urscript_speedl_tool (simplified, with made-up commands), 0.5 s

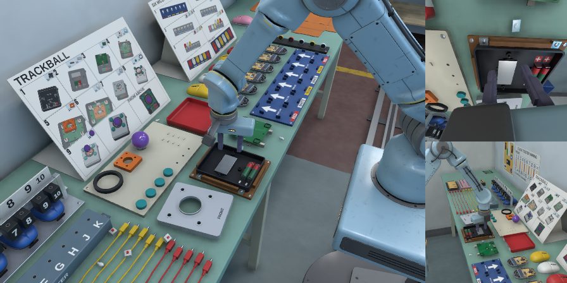R 28 624 722, 0 100 -1, 98 0 -20, 38. Camera 680, 0 65 76, 100 0 0

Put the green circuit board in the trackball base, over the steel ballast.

speedl(in_tool([0.131, 0.026, 0.001, 0.00, 0.01, -1.27]), a=5)
rq_move(161)
